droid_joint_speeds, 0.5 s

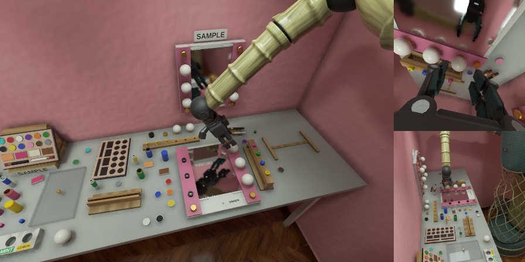R joints 105 27 36 102 93 74 -5, 663 -272 935, -16 -50 -85, 96 -30 0, 56. Torso joints 845. Camera 260 114 1541, 61 -34 -72, -50 -87 0

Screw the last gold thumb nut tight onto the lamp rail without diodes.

[0.00, 0.00, 0.00, 0.00, -0.01, 0.00, -0.01, 0.50, 0.000]
